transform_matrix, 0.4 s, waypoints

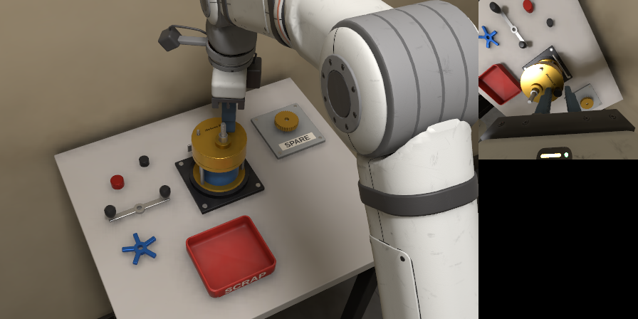R 649 -56 118, 0 0 -100, 88 -47 0, 26. Camera 92 220 763, 56 -30 -77, -44 -90 3
matrix: 0.472 0.882 0.003 0.649 0.882 -0.472 -0.002 -0.056 0.000 0.004 -1.000 0.118; gripper: 0.026

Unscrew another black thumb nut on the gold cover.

matrix: 0.986 0.165 0.000 0.649 0.165 -0.986 -0.005 -0.056 -0.001 0.004 -1.000 0.118
